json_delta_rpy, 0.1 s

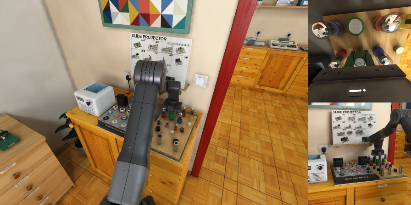R 551 -425 48, 0 0 -100, -76 -65 0, 30. Base. Camera -86 -36 689, 75 -31 -58, -38 -92 0

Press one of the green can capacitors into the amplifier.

{"arm": {"position": {"x": 0.4, "y": 0.3, "z": 7.7}, "grip": 0.00}}
